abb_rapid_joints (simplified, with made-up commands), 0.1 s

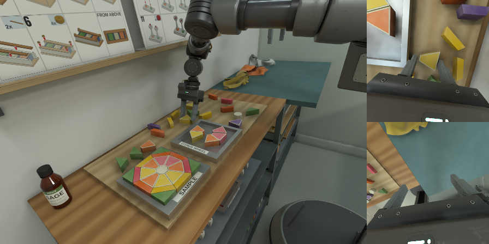R joints 127 27 -121 96 -75 31 154, 546 -252 274, 0 0 -100, 0 -100 0, 110. L joints 99 25 -128 77 -73 7 59, 585 361 41, -4 29 -96, 99 14 0, 52. Torso joints 730. Base. Camera -9 827 420, 71 -52 -47, -63 -77 -10
T_ROB_R: MoveAbsJ [127.1,27.2,-121.1,95.6,-74.6,31.2,153.7], v10, fine, tool0;
T_ROB_R: g_MoveTo 110.0;
T_ROB_L: MoveAbsJ [98.6,24.7,-127.7,76.7,-73.2,6.6,58.6], v10, fine, tool0;
T_ROB_L: g_MoveTo 52.4;
Set_torso [729.8];
Set_base [0.0,0.0,0.0];

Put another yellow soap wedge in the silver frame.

T_ROB_L: MoveAbsJ [98.6,24.6,-127.7,76.6,-73.2,6.6,58.6], v10, fine, tool0;
T_ROB_L: g_MoveTo 41.4;
